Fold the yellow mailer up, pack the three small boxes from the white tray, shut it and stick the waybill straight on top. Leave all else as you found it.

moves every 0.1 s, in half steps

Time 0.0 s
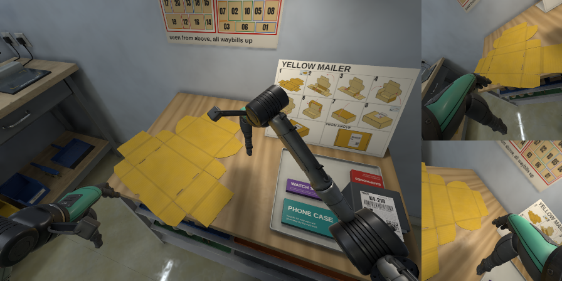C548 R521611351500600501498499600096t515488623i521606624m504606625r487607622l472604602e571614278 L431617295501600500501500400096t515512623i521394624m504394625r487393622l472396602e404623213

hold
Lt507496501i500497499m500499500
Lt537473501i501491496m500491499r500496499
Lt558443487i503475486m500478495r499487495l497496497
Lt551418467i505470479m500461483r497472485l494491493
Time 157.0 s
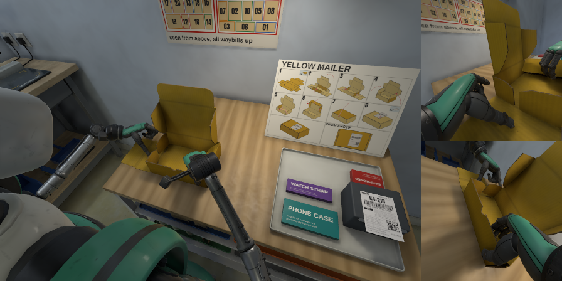C548 R477648342498600505460495591040t517518624i521574625m504574625r488575622l473573609e523633249 L433650385564573477432540439069t534509623i515394624m506456574r490460566l479461559e344640313

L494534494t470532482
R504502502500498500500
R520498497504494502500t498499500i500501500m500501500r500501500l499502500
R532498492504488502500t498498500i500504500m500504500r500503500l499505500 Lt470529483
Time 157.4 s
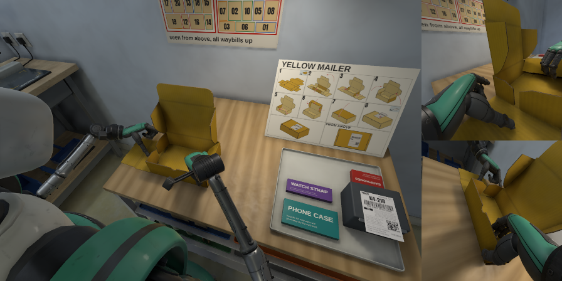C548 R479648341497600506456493590041t517518624i521574625m504574625r488578623l475577609e524632247 L433650385564573477432540439070t534510623i515394624m506456574r490460566l479461559e344640313

R537498491504482502500t498493500i500509500m500509500r499506499l498510500 Lt468529483
R531500493504474502500t499493500r499505499l498508500 Lt467528483
R525504494503472501500t499493499r499505499l498506500
R520504497501472502500t499506500i500495500m500495500r500501500l498499500 Lt466523485
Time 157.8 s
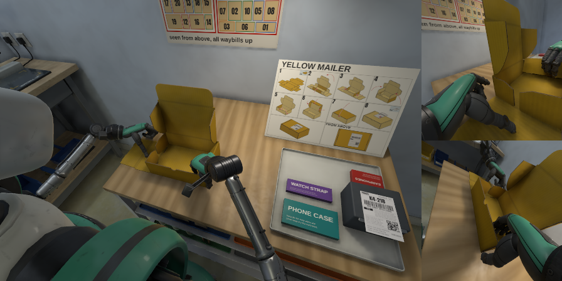C548 R484648339495600508441491580057t515511624i521582625m504582625r488586621l474587609e529627242 L434651385563574477432539438076t534516621i515394624m506456574r490460566l479461559e344639313

R515502502501470502500t500507500i500489500m500489500r499500500l498498501 Lt465522486
R513502506502470503500r500499500 Lt464521486
R510504508502470503500t500504500i500495500m500501500 Lt463520487
R510504508501472502500t500503500i500498500l499500500 Lt462518487
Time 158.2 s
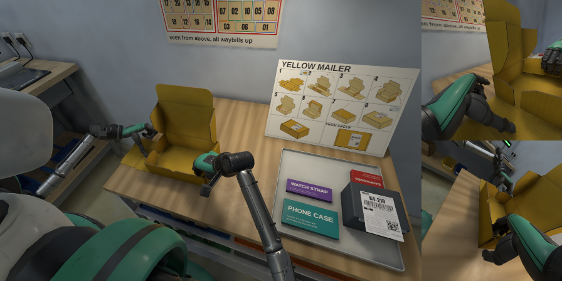C548 R486648339491599508425488565042t515519624i521572625m504579626r488585621l473585610e531625244 L433650385563574476431539438076t533516621i515394624m506456574r490460566l479461559e344639313

R508504509501472502500t500503500r500501500 L497532495t461517487
R506504510499470503500t500500499i500499500m500499500r500499500l500501500 Lt460517487
R505504511499470503500t500506499i500495499m500496499 Lt460516487
R504504514502472503500t501511498i499492499m500495499r500498500 L494534499t459516487
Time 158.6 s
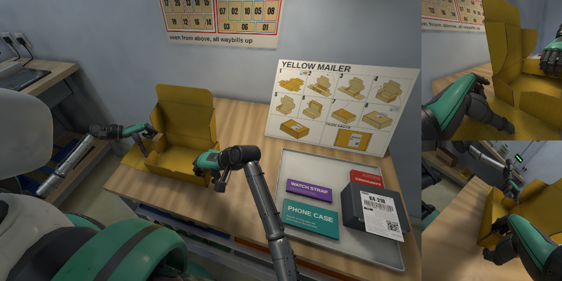C548 R488648340488599506413486548038t515522624i522574625m504578625r488585621l472586609e532625249 L434650385563574476431538438076t531516621i515394624m506456574r490460566l479461559e344639313

R504506518504478507500t501516497i499488498m500495499r500497500 Lt459515487
R505506520505482511500t501513497i499489498 L494532499
R508506521503486512500t501511497i499487497m500495499r500497500 Lt460514487
R507506519503488508500i499487497m500495499r500497500 Lt461514488
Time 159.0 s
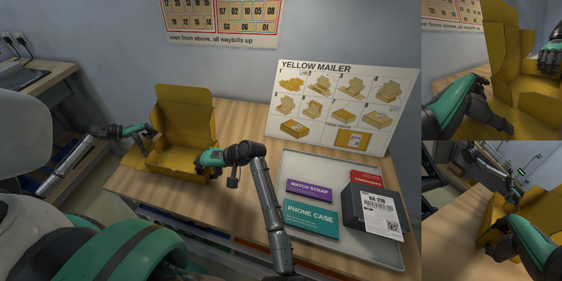C548 R488649343480598507409478536024t516533622i521571625m504573624r488581621l472586610e530626254 L434650384563574476432538438077t528517621i515394624m506456574r490460566l479461559e344639313

R504506514497494495500i499486497
R501506509492498484500t499508498m500496500r500497500 L494534501t462512489
R501508509488500477500i500486497 Lt462511489
R503510508488500477500t499508498r500497500 L496532500
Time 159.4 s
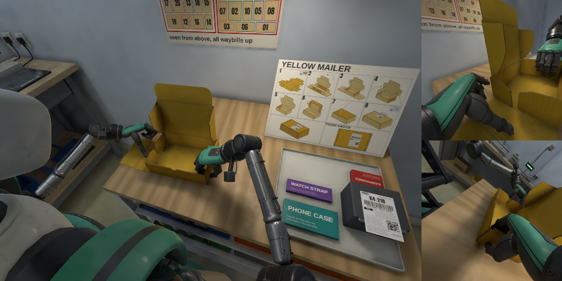C548 R489650344491600501407491535018t517535621i521568625m504570624r488578621l472586610e531625259 L433650384563574476431538438076t528516621i515394624m506456574r490460566l479461559e344639313

R503512505488502477500t499508498i500487497m500497500 Lt462511490
R502514503489502479500m500497499r500498500 Lt463510490
R502512503492500486500i499488497m500497499r500498500
Rt500506499m500497500r500498500 Lt463509490
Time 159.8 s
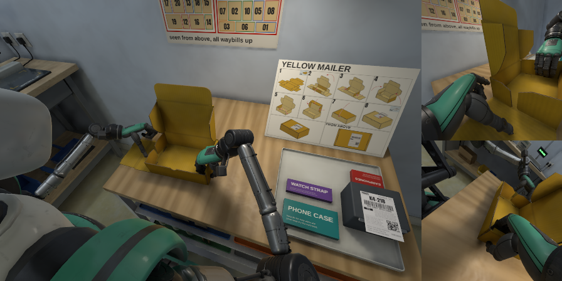C548 R490651344502600495407503536011t516539621i521563624m504567623r488576621l472586610e531624263 L433650384563574476431538438076t528516621i515394624m506456574r490460566l479461559e343639313

R502506503499500498500t500507498r500498500 Lt463509491
Ri499491498r500498500 Lt463508491
Rt501513495i499487496m500496499r500497499
Rt503526487i499479492m500492497r500495499l500499500 Lt463507491
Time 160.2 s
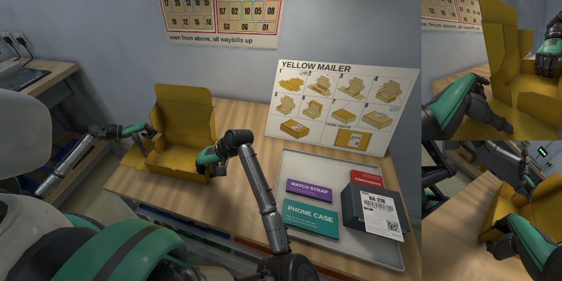C548 R490651343502600496407503536008t516540621i521562624m504565624r488573621l472586610e531624263 L433650384563574476431538438076t528516622i515394624m506456574r490460566l479461559e343639313

Rt504529484i499478491r500495499
Rt504529484i499477491m501492497r500496500l500499500 Lt464507492
Rm501492497r500496500l500499500 Lt464506492
Ri497477490m500491497r500496500
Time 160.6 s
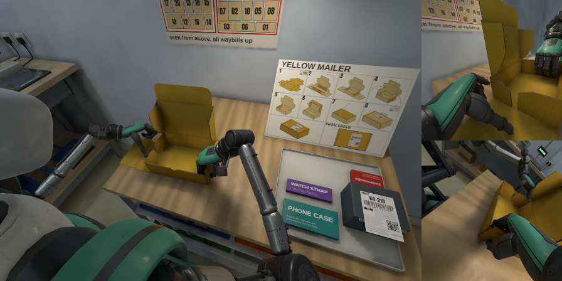C548 R490651344502600496407503536003t518542620i528559625m505562623r488567621l473584610e531624263 L433650384563574476431538438076t528516622i515394624m506456574r490460566l479461559e343639313

Rt503528484i492477490m500491497r500496500l500499500 Lt464505493
Rt502529484r500496499l500499500
Ri495476489r500496499 Lt464505493
R499502506 Lt464505493
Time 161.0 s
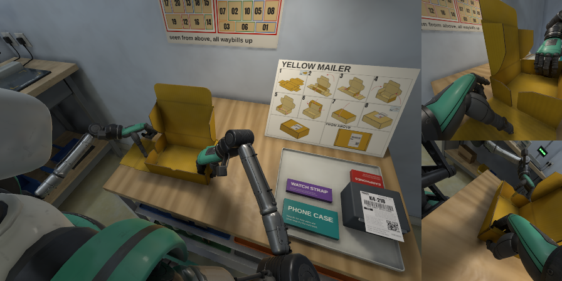C548 R490651343502600496407503536003t517542621i524559625m504562624r488564620l473583610e531624263 L433650384563574476431538438075t528515622i515394624m506456574r490460566l479461559e343639313

R500502504500500500500t504530483i494476489m500491496r500498500l500499500 Lt464504493
hold
hold
Rt503523488i497481492m500493497 Lt464503493
Rt501508497i499493498m500497499r500499500
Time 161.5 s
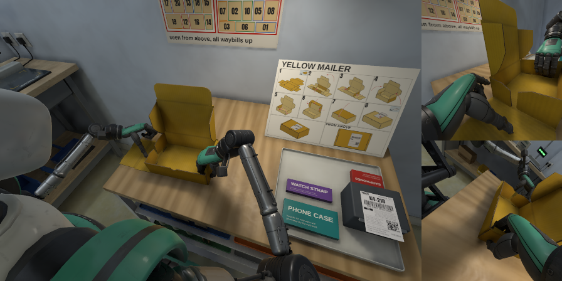C548 R490651343502600496407503536003t516542621i522560625m504562624r488564621l473582610e531624262 L433650384563574476431538438075t528515622i515394624m506456574r490460566l479461559e343639313

Rt500499500i501500500m500501500r500501500l500501500
Rt501499500i502501500r500502500l500502500 Lt465503494
Rt501499500i501502500m500502500r500502500l500503500
Rt500498500i500502500m500502500r500503500l500503500 Lt466502494
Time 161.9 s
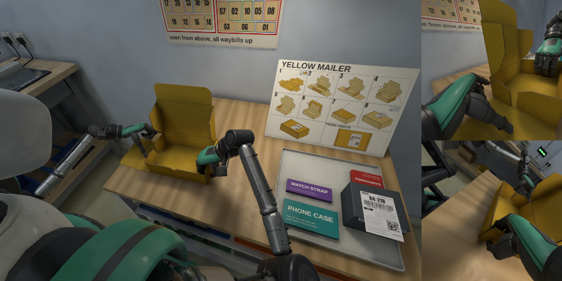C548 R490651344502600496407503536008t516540621i523563626m504564624r487566621l473584610e531624263 L433650384562574476431538438075t528515622i515394624m506456574r490460566l479461559e343639313

Rt500496500i500503500m500504500r500504500l501501500
Ri500503499l500501500 L499532503
Rl500499500
Rm501501499r500499500l500498500 Lt466503494
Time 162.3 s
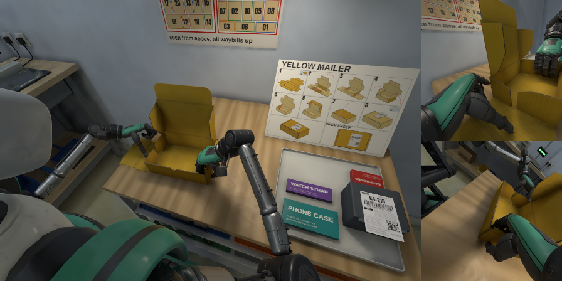C548 R490651344502600496407503536016t516536621i523567625m504569624r487570621l473586610e531624263 L433650384562574476431538438075t528515622i515394624m506456574r490460566l479461559e343639313

R499504506498498497500l500497500
R502506511498494485500i500499500l500496500
R505508516497490476500m500499500l500496500 Lt467503495
R506506513497492480500t500501500i500498500l500495500 Lt468503495
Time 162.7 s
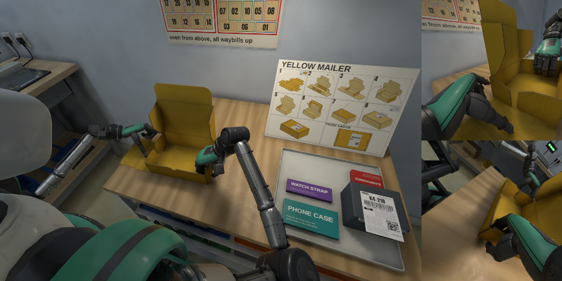C548 R491651345511599495406512532017t516536621i523568625m505569624r488569621l473581610e531623266 L433650384562574476431538438075t529515622i515394624m506456574r490460566l479461559e343639313

Rr500499500l500496500 Lt469503495
Ri499497499m499498500l500495500
Rt499492503i498499500m499503502r500501500l500499500 Lt468503495
Rt499495503i498500500l500497500 Lt469503496
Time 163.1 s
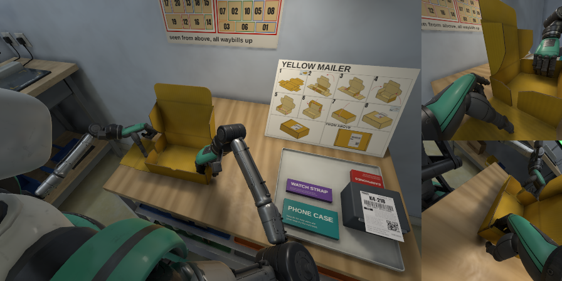C548 R491651345515599495406516531018t516536622i523568625m504569624r488569621l473576610e531622267 L433650384562574476431538439075t529515622i515394624m506456574r490460566l479461559e343639313

Rl500497500
Rt500501501r500501500 Lt470503496
Rt500503501l500496500
Rt500504500l500496500
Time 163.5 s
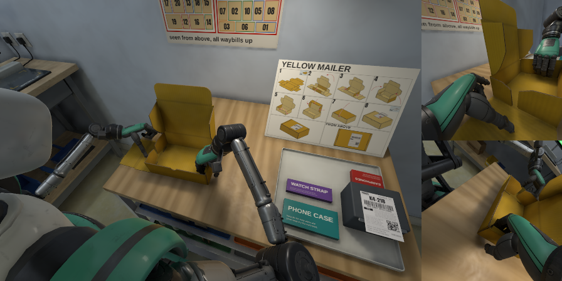C548 R491651345515599495406516531023t515532625i521570626m504572626r487571621l473573610e531622267 L433650384562574476431538439075t531515622i515394624m506456574r490460566l479461559e343639313

Rt500505500l500496500 Lt469503496
Rt500505500r500501500l500495500 Lt469502496
Rt500504500l500495500
Rt500504500l500495500
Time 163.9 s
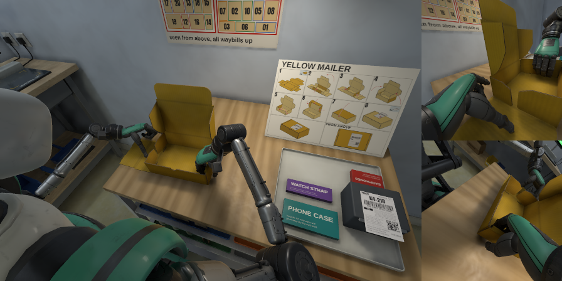C548 R491651345515599495406516531018t515538625i521570626m504572626r487571621l473567610e531622267 L433650384562574476431538439074t530514622i515394624m506456574r490460566l479461559e343639313

Rt500505500l500499500
Rt500504498i499497499m500498499 Lt470502497
Rt502516492i499489497m501494498r500499500 Lt470501497
Rt504529483i499481494m501490496r500497500l500499499
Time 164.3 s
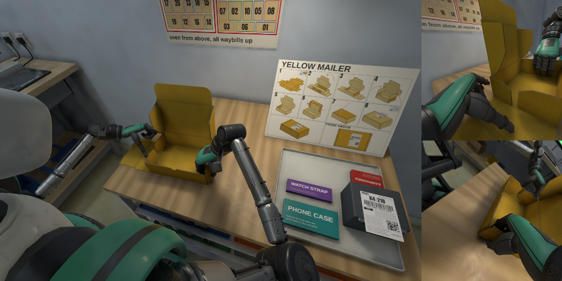C548 R491651345515599495406516531010t515544623i521568625m504570625r487571621l473567610e531622267 L433650384562574476431538439074t531514622i515394624m506456574r490460566l479461559e343639313

Rt506536476i499476491m501488496r500495499l500498499 Lt471501497
R499502506t505533479i499478492r500495499
Rr500495499l500498500 Lt472501497
hold
Lt472500497
Lt473500498
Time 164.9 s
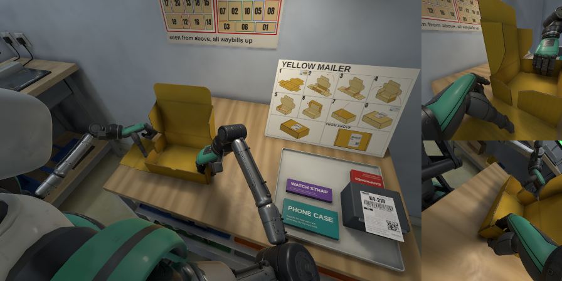C548 R492652345515599495406516531004t515547622i520565624m504567624r487567621l472565609e531622267 L433650384562574476431538439074t531514622i515394624m506456574r490460566l479461559e343639313

Lt474500498
L501530502t476501498
Lt477501498
R499500506498500501500 L500530500t477501498
R500496504494500513500 Lt473500498
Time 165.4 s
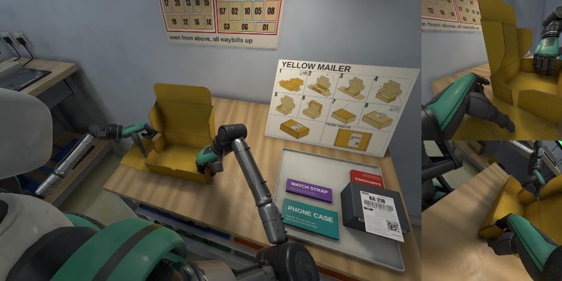C548 R492651345513599494406515530004t515547622i520565624m504566624r487567621l472565609e531622267 L433650385562575476430538439074t533514622i515394624m506456574r490460566l479461559e344639313

R503490505488500526500 L502530499t476501498
R503490505483498534500 Lt477501498
R505492504483498534500 Lt478501498
R505496504482498532500t505531480m500492497r501496499 Lt479501499
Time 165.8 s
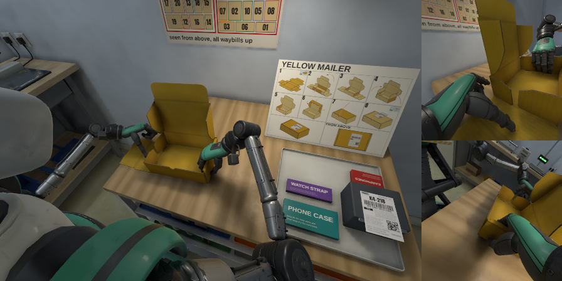C548 R492650345491598484404495528003t515548621i520565625m504566624r487566621l473566609e530623269 L433651385562575476430538439074t534514621i515394624m506456574r490460566l479461559e344639313

R505496504481498533500 Lt480502499
R508496505480500536500 L502530499t479502499
R509498506479502539500t508534478i501481492m500496498r500499500l499497500
R510500505478504540500t511536476i501483493m500498499r500498500l498497500
